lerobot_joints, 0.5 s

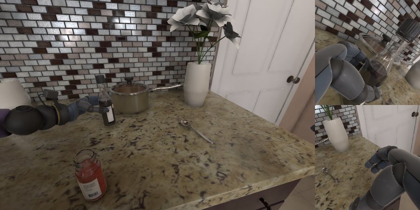R joints 33 40 -37 113 -130 49 -115, 500 -117 131, 2 76 -65, 100 -3 0, 70, tips 17 -3 105, 26 83 107, 7 83 107. L joints -18 56 -3 105 131 10 3, 475 421 76, 71 -65 -27, -68 -73 -1, 39, tips 17 -13 106, 26 -67 106, 7 -67 106. Torso joints 429. Camera 223 48 276, 77 47 -43, 52 -86 0
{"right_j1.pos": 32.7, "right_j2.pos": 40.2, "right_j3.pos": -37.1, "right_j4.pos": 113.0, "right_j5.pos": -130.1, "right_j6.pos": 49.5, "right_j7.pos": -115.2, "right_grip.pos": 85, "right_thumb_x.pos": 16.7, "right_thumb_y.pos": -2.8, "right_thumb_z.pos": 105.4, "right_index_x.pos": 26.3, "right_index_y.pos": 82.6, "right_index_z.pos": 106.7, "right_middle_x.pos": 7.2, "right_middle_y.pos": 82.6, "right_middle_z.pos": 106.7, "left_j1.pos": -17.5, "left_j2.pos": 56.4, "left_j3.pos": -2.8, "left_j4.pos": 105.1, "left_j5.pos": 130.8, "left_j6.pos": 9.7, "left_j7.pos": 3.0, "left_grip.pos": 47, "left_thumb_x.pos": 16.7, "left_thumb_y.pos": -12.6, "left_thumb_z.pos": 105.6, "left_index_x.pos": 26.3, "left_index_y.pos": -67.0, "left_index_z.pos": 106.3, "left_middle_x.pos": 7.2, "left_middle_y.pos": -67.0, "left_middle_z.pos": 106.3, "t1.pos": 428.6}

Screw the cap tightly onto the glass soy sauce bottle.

{"right_j1.pos": 32.7, "right_j2.pos": 40.2, "right_j3.pos": -37.1, "right_j4.pos": 113.0, "right_j5.pos": -130.1, "right_j6.pos": 49.5, "right_j7.pos": -115.2, "right_grip.pos": 85, "right_thumb_x.pos": 16.7, "right_thumb_y.pos": -2.8, "right_thumb_z.pos": 105.3, "right_index_x.pos": 26.3, "right_index_y.pos": 83.5, "right_index_z.pos": 106.4, "right_middle_x.pos": 7.2, "right_middle_y.pos": 83.3, "right_middle_z.pos": 106.6, "left_j1.pos": -17.5, "left_j2.pos": 56.4, "left_j3.pos": -2.9, "left_j4.pos": 105.1, "left_j5.pos": 130.8, "left_j6.pos": 9.7, "left_j7.pos": 3.0, "left_grip.pos": 71, "left_thumb_x.pos": 16.7, "left_thumb_y.pos": -1.4, "left_thumb_z.pos": 105.7, "left_index_x.pos": 26.3, "left_index_y.pos": -79.1, "left_index_z.pos": 106.6, "left_middle_x.pos": 7.2, "left_middle_y.pos": -79.1, "left_middle_z.pos": 106.6, "t1.pos": 428.6}
